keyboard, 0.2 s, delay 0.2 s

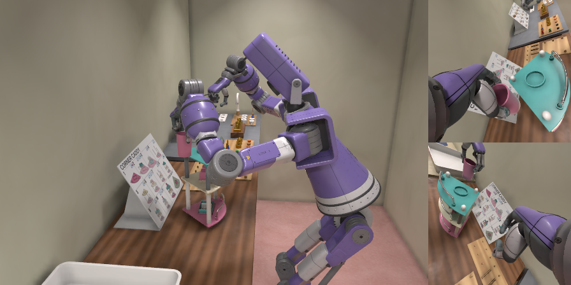R 13 394 1667, 1 100 0, -89 0 -46, 8, tips 17 31 107, 18 63 108, 6 44 74, -10 40 66. L -117 418 1309, -1 100 -1, 48 0 -88, 50, tips 15 -12 124, 24 -76 126, 7 -77 125, -10 -43 56. Base. Camera 1566, 0 32 95, 100 1 0

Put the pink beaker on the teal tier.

L> d24 r7 w29 e7 x14
